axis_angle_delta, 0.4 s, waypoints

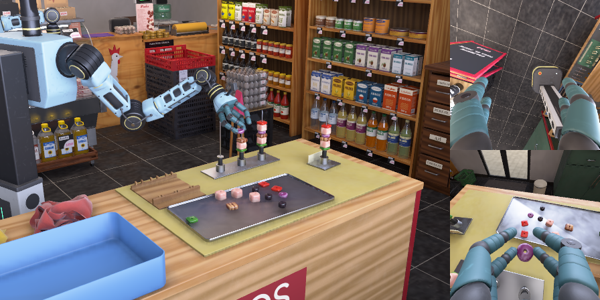R 354 -674 211, -10 -75 -65, -99 13 0, 24, tips 19 -20 131, 19 20 131, -19 21 131, -19 -21 131. L 419 341 302, 0 0 -100, 0 -100 0, 112, tips 19 66 131, 19 -66 131, -19 -66 131, -19 66 131. Base. Camera -1122 -1576 751, 79 52 -34, 55 -84 0

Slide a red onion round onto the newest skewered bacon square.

right position: 8.5 4.7 3.5; rotation: -0.04 -0.01 -1.00 11.9; gripper: 2.4; thumb: 0.0 0.0 0.0; index: 0.0 0.1 0.0; middle: 0.0 -0.5 -0.1; ring: 0.0 0.4 -0.1
left position: 0.0 0.0 0.0
